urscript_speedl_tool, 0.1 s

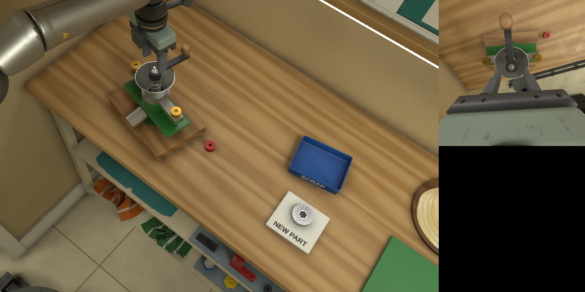R -78 795 673, 0 100 0, 64 0 -77, 49. Base. Camera 1052, 8 87 49, 100 -10 0

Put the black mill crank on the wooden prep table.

speedl(in_tool([0.003, -0.001, 0.095, 0.01, -0.22, -0.04]), a=5)
rq_move(141)
set_base([0.000, 0.000, 0.00])
